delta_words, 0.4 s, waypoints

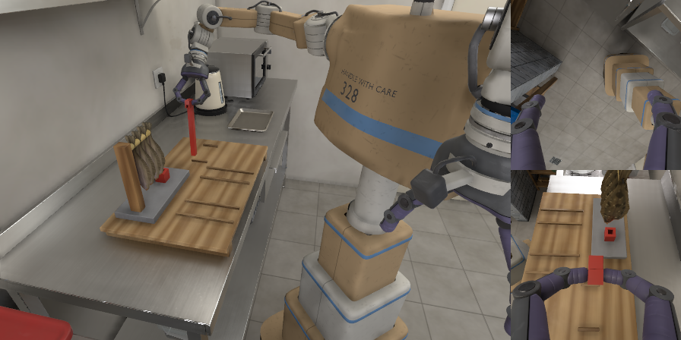R -213 368 956, -15 76 -63, -97 0 23, 12, tips 0 -15 130, 0 13 131. L 202 263 222, 0 100 0, -45 0 89, 126, tips 0 75 146, 0 -74 147. Base. Camera 1531, 0 54 84, 100 -1 0

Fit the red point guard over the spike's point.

R left 59 up 34 near 63 tipnear 31 tipleft 7 close 12t500503499i500496498 L away 1 tipaway 0 B500500500
